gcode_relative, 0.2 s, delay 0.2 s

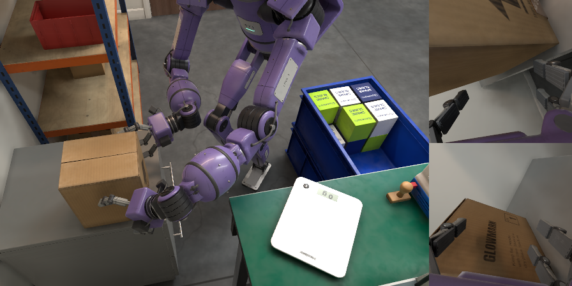R 623 -158 138, 85 -50 -14, -19 -6 -98, 125. L 812 6 132, 20 -73 -65, -33 58 -75, 125. Camera 1045 485 1010, -53 -35 -77, -55 83 1

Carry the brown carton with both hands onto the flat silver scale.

T1 G91 G1 X4.9 Y4.1 Z0.0
T2 G91 G1 X-5.0 Y-4.1 Z0.3
